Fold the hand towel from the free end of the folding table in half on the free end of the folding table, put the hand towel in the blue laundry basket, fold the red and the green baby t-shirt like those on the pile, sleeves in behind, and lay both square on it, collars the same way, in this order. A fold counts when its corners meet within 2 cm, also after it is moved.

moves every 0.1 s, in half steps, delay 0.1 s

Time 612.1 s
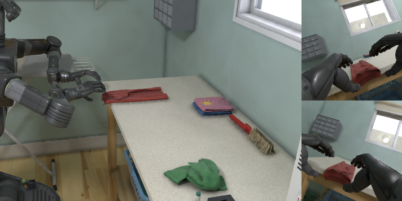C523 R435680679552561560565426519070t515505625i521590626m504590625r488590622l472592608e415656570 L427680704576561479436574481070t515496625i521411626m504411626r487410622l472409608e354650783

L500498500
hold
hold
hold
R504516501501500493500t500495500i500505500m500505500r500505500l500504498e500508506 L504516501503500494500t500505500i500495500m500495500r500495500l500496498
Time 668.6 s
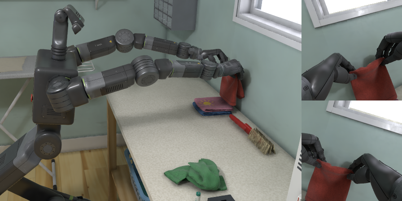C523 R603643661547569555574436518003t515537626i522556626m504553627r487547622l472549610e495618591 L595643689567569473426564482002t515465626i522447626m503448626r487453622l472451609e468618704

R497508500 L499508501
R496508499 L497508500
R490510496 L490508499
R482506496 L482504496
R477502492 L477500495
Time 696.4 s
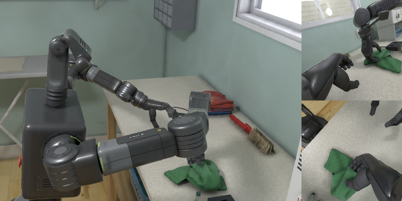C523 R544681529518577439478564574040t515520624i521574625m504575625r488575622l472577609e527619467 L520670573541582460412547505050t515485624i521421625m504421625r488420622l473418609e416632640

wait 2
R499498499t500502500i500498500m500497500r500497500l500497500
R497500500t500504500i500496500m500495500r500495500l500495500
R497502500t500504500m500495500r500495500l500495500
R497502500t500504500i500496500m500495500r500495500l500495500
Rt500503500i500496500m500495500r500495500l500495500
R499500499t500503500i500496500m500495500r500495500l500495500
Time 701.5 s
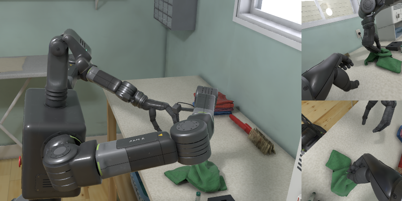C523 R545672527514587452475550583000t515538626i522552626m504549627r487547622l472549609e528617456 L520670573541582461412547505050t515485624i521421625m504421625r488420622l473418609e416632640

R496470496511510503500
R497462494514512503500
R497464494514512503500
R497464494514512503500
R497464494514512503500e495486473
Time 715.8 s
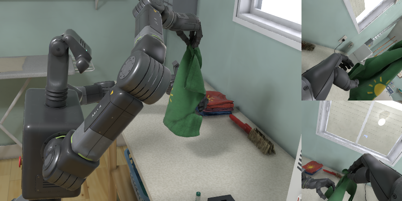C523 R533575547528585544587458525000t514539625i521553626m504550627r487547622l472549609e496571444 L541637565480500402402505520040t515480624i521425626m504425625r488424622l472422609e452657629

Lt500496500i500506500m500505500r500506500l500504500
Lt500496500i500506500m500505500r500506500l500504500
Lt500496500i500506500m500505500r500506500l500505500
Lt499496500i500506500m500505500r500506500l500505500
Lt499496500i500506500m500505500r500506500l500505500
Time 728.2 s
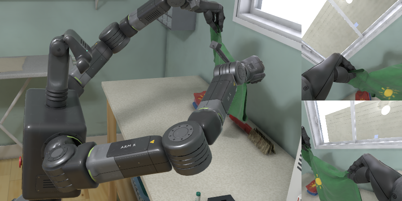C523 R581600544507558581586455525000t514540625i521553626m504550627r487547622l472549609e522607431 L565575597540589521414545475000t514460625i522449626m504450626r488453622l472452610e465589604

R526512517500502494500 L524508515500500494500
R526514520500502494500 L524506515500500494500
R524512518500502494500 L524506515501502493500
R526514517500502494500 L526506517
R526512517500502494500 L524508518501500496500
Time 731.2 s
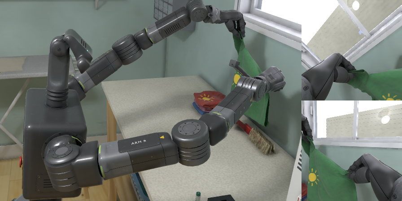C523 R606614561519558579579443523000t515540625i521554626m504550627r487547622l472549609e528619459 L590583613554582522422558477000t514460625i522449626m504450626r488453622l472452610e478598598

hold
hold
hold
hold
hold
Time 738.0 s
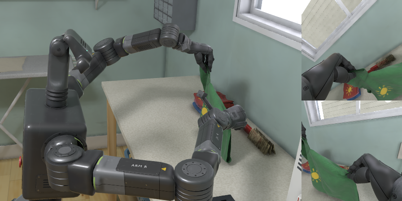C523 R575648552506566575589462526000t514540625i521553626m504550627r487547622l472549609e528634433 L559617604534593516411537474000t514460625i522449626m504450626r488453622l472452610e455609625

R490502496501500501500 L489502494
R479508493 L479508493
R474512492500500503500 L474512492499500501500
R474510492 L474510492
R477512492 L474510492500500503500
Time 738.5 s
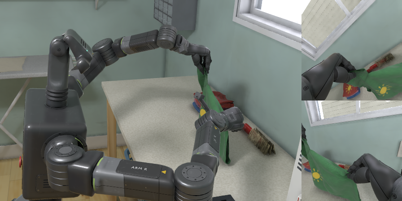C523 R572649551505566575589463526000t514540625i521553626m504550627r487547622l472549609e528636432 L556619603534593515411537473000t514460625i522449626m504450626r488453622l472452610e453610627

R474512492500500503500 L476512490500500503500
R474512492e497504492 L476512490500500503500
R477510492499500501500 L477510492500500503500
R486506494499500501500 L484504496
hold
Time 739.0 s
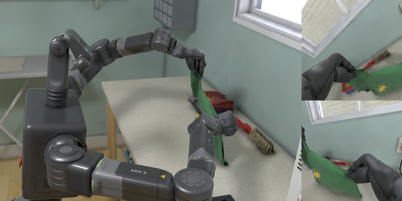C523 R565653549504566575590465526000t514540625i521553626m504550627r487547622l472549609e527638429 L550623601532594515410535473000t514460625i522449626m504450626r488453622l472452610e450612629

L499498499
R499498499
hold
hold
hold
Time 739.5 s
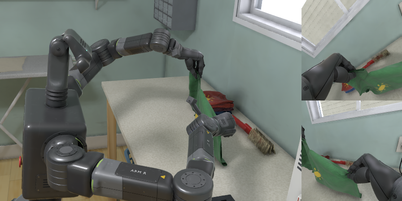C523 R565653549503566575590466526000t514540625i521553626m504550627r487547622l472549609e527638429 L550623601531594515410534473000t514460625i522449626m504450626r488453622l472452610e450612629

hold
hold
hold
B499500500
B490500500
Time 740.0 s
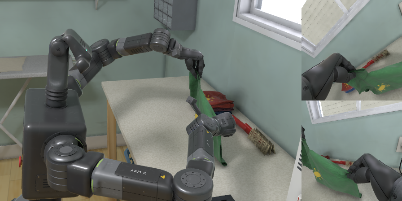C523 R565653549503566575590466526000t514540625i521553626m504550627r487547622l472549609e527638429 L550623601531594515410534473000t514460625i522449626m504450626r488453622l472452610e450612629

B474500500
B459500500
B451500500
B450500500
B457500500
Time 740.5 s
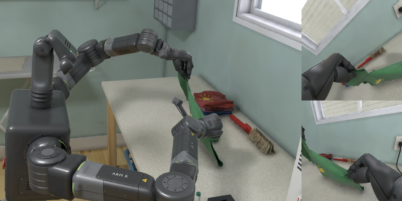C523 R550653544503566575590465526000t514540625i521553626m504550627r487547622l472549609e512638424 L534623596532594515410535473000t514460625i522449626m504450626r488453622l472452610e434612625

B470500500
B488500500
hold
hold
hold
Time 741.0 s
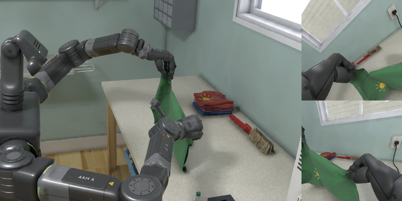C523 R538654541503566575590466526000t514540625i521553626m504550627r487547622l472549609e499638421 L522624593531594515410534473000t514460625i522449626m504450626r488453622l472452610e422612621

hold
hold
hold
hold
hold
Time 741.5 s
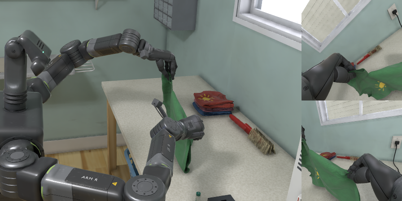C523 R537653541504566575590465526000t514540625i521553626m504550627r487547622l472549609e499638421 L521623592532594515410535473000t514460625i522449626m504450626r488453622l472452610e422612621

hold
hold
hold
hold
hold
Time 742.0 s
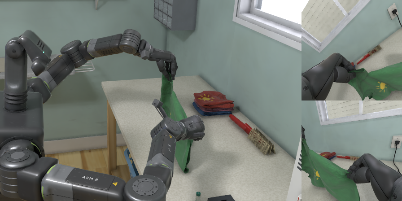C523 R537653541503566575590466526000t514540625i521553626m504550627r487547622l472549609e499638421 L522623593531594515410534473000t514460625i522449626m504450626r488453622l472452610e422612621

hold
hold
hold
hold
hold
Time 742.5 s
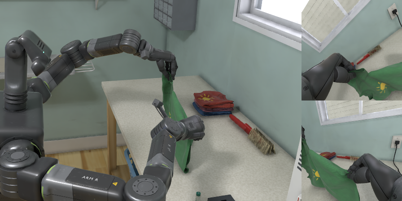C523 R537653541503566575590466526000t514540625i521553626m504550627r487547622l472549609e499638421 L522623593531594515410534473000t514460625i522449626m504450626r488453622l472452610e422612621

hold
hold
hold
hold
hold
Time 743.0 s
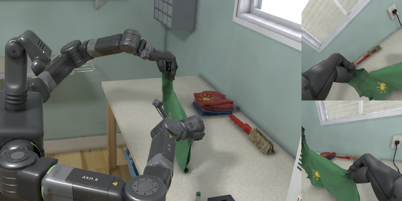C523 R537653541503566575590466526000t514540625i521553626m504550627r487547622l472549609e499638421 L522623593531594515410534473000t514460625i522449626m504450626r488453622l472452610e422612621

R507484501500500497500 L507484501500500497500
R518470504503500494500 L518470504501500493500
R523462505503500491500 L523464505503500491500
R523464505503500491500 L523464505503500491500
R523464505501500493500 L523464505503500491500
R523464505501500493500 L523464505503500491500
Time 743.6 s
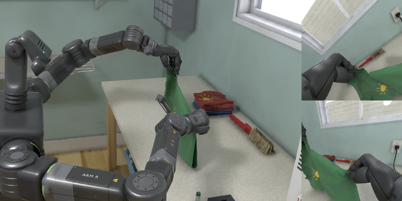C523 R542647542506565576588461526000t514540625i521553626m504550627r487547622l472549609e500635423 L527617594536592516412539474000t514460625i522449626m504450626r488453622l472452610e424610619

R523464505503500491500 L521464504501500493500
R523464505503500491500 L521464504501500493500
R521466504503500491500e502480513 L521464504503500491500
R521464504503500491500 L523464505503500491500
R523464505503500491500 L523464505503500491500
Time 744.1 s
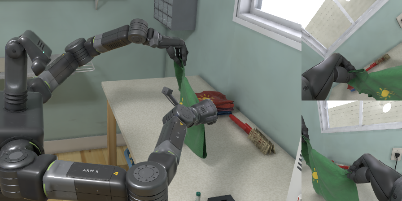C523 R549638545511563577585454525000t514540625i521554626m504550627r487547622l472549609e500630426 L534607596542589518415546475000t514460625i522449626m504450626r488453622l472452610e429608616

R524466507501500493500 L523466505503500491500
R526466505503502491500 L526466505503500491500
R526466505503502491500 L526466505503500491500
R526466505503500491500 L524466507503500491500e513488484
R523464505503500491500 L524466504503500489500e513486484
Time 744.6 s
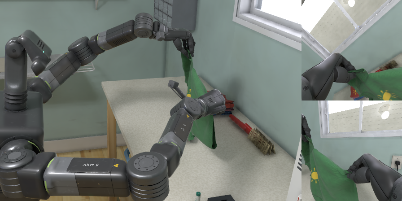C523 R556630546515561578582448524000t515540625i521554626m504550627r487547622l472549609e501627430 L540600598548586520418551476000t514460625i522449626m504450626r488453622l472452610e432606613

R524464504503500491500 L523466505503500489500
R524466504503500491500 L523466505503500491500
R526466505503500491500 L524466507503500491500
R526468505503500491500 L526468505503500491500
R527476507503500491500 L528478505503500491500
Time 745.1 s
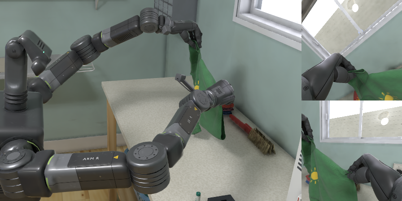C523 R563622548519558579578442523000t515540625i521554626m504550627r487547622l472549609e501623435 L547592600554581521422558477000t514460625i522449626m504450626r488453622l472452610e436603609

R531488508503502491500 L531488505503500491500
R534498508503502494500 L534496508501500493500
R534500508503500494500e499486533 L534496508501500493500
R534496508503500494500 L534496508501500493500
R534496508501500493500 L533496507503500491500
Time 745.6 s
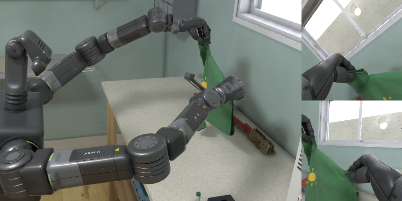C523 R573619552523554581574436522000t515540625i521554626m504550627r487547622l472549609e500619443 L557589603560577523426564478000t514460625i522449626m504450626r488453622l472452610e442604603

R531496508501500493500 L531496508
R534496508503502494500 L531496508503500494500
R535494507503502494500 L531496508503498491500
R534492505501500493500 L533496507503498491500
R533492507501500493500 L534496508501500493500
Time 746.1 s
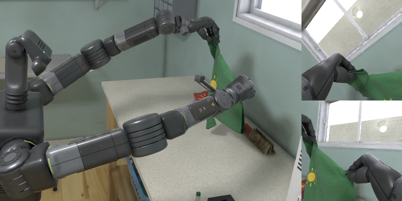C523 R581619554526552582571433520000t515540625i521554626m504550627r487547622l472549609e497610454 L566588606563573524430568479000t514460625i522449626m504450626r488453622l472452610e447605598

R530496507501500493500e495536562 L531496505503500494500
R517500503 L518496504501500496500
L504496499
hold
hold
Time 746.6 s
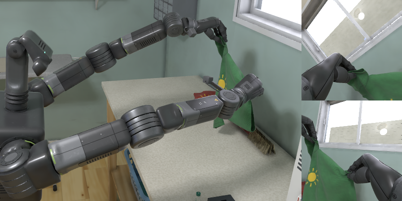C523 R588618556527550582568429520000t515540625i521554626m504550627r487547622l472549609e495613466 L572588608566571525432571480000t514460625i522449626m504450626r488453622l472452610e452605592

R494498497
hold
hold
R496502496 L499500496
R494502494
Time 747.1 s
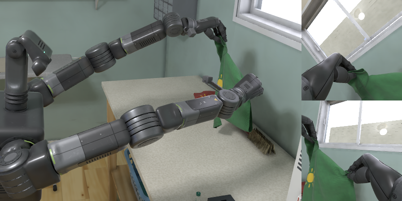C523 R588618556528550582568429520000t515540625i521554626m504550627r487547622l472549609e495613466 L572588608566571525432571480000t514460625i522449626m504450626r488453622l472452610e452605592

R494500494
hold
hold
hold
hold
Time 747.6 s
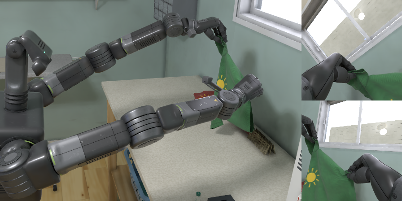C523 R588618556528550582568429520000t515540625i521554626m504550627r487547622l472549609e496613465 L572588608566571525432571480000t514460625i522449626m504450626r488453622l472452610e452605592

hold
hold
hold
R496506496 L496504496
R496512496 L496512496
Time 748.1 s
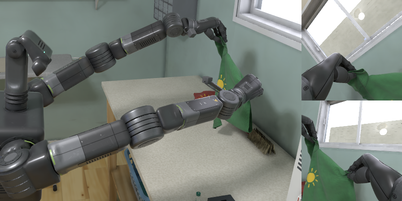C523 R588618556528550582568429520000t515540625i521554626m504550627r487547622l472549609e496613465 L572588608566571525432571480000t514460625i522449626m504450626r488453622l472452610e452605592

R496516496 L497516497
R497516497 L497516497
R496516496 L497514497
R493516496 L494514497e497502509
R487516493500500503500 L489512494500500503500
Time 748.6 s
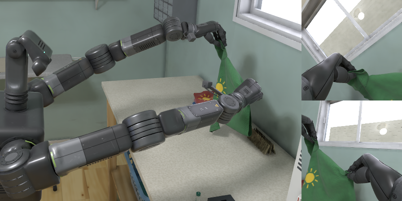C523 R588623556528550582568429520000t515540625i521554626m504550627r487547622l472549609e497616463 L572593608566571525432571480000t514460625i522449626m504450626r488453622l472452610e451608595

R480514492499500504500 L480510492499500504500
R474512492499500507500 L476510490499500507500
R472510492499500507500 L476512490499500507500
R473512490497500506500 L476510493499500507500
R473512490497500506500 L477512492499500507500
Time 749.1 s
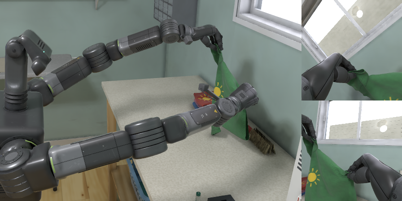C523 R584626555526552582571433521000t515540625i521554626m504550627r487547622l472549609e499616456 L568596606563573524430568479000t514460625i522449626m504450626r488453622l472452610e448608599

R473516493499500507500 L476514490499500507500
R472518492499500507500 L476518490497500509500
R472522492499500507500 L474520492497500509500
R473522490499500507500 L474520492497502509500
R472522492497498509500 L474520492497500509500
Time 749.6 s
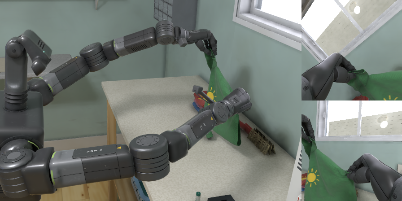C523 R578631553523555580575437522000t515540625i521554626m504550627r487547622l472549609e501625446 L562601605558578523425563478000t514460625i522449626m504450626r488453622l472452610e444609604

R472522492497498509500 L474520492497500509500
R472522492497500509500 L474522492497500509500
R473524490499500510500 L474522492497500509500
R474522492499500507500 L476522490497500509500
R474522492499500507500 L474520492497500509500e486502511
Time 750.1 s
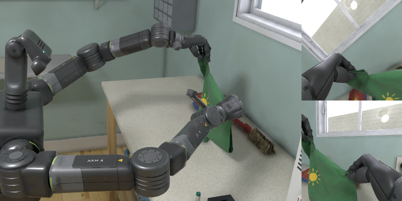C523 R571638551517559579580445524000t515540625i521554626m504550627r487547622l472549609e502632439 L556608603552583521420556476000t514460625i522449626m504450626r488453622l472452610e440611609

R473522493497500509500 L474520492497500509500e487498510
R474520492497500509500 L476520493499500507500
R476518493499500507500 L477518492499502507500
R477524492499500507500 L477522492499500510500
R477522492499500507500 L477520492497500509500
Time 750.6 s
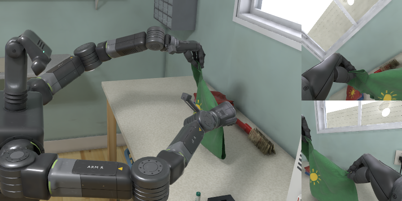C523 R565644549514561578583450524000t515540625i521554626m504550627r487547622l472549609e502636436 L550614601547586519417550476000t514460625i522449626m504450626r488453622l472452610e437611611

R476520493497498509500 L477520492499500507500
R474522492497498509500 L476522493499500507500
R477520492499500507500 L476520493499500507500
R477522492499500507500 L477522492497500509500
R477520495497500506500 L479518490497500509500
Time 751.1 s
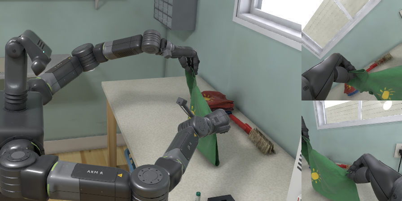C523 R559651547509563577587457525000t514540625i521554626m504550627r487547622l472549609e501640432 L544621599540590517414544475000t514460625i522449626m504450626r488453622l472452610e434613615

R484512496499500504500 L486510494
hold
R499498496 L499498499
hold
hold
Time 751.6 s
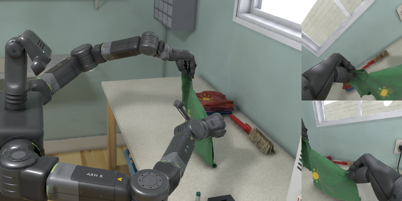C523 R557653547507564576588459526000t514540625i521554626m504550627r487547622l472549609e501641431 L542623598537591516412540474000t514460625i522449626m504450626r488453622l472452610e433614615

hold
hold
R499494499 L497494497
hold
hold
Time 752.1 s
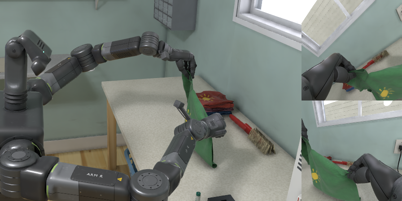C523 R557653547507564576588459526000t514540625i521554626m504550627r487547622l472549609e501641431 L542623598537591516412540474000t514460625i522449626m504450626r488453622l472452610e433614615

R499498499
hold
hold
hold
hold
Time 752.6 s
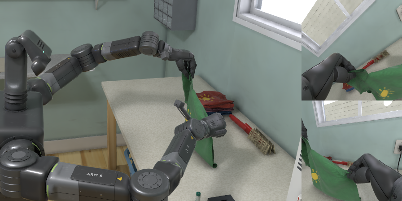C523 R557653547507564576588459526000t514540625i521554626m504550627r487547622l472549609e501640431 L542623598537591516412540474000t514460625i522449626m504450626r488453622l472452610e433614615

hold
hold
hold
R487504496 L487504496
R476510493 L476508493
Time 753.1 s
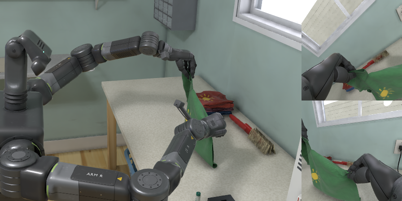C523 R557653547507564576588459526000t514540625i521554626m504550627r487547622l472549609e501640431 L542623598537591516412540474000t514460625i522449626m504450626r488453622l472452610e433614615

R470512490e497512486 L469512492
R470510490 L470510490
R473512490 L473512490
R473514490 L473514490
R472518492499500499500 L472518492e479504513
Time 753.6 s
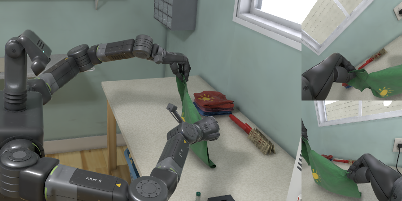C523 R551656545508564576588459526000t514540625i521554626m504550627r487547622l472549609e500644427 L535626597538591516412541474000t514460625i522449626m504450626r488453622l472452610e429615618

R472520492497502497500 L470520490501500499500
R472522492497502497500 L470520490
R472520492497502497500 L470522490500500497500
R472522492497502497500 L470522490
R472524492497500497500 L470522490501500499500
